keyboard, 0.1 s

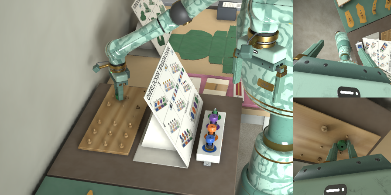R -118 1054 1709, 1 100 1, -35 0 94, 29. L 264 612 1025, 0 100 0, -66 0 75, 110. Base. Camera 1080, 0 53 85, 100 1 0

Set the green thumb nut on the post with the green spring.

R> r10 s1 x8
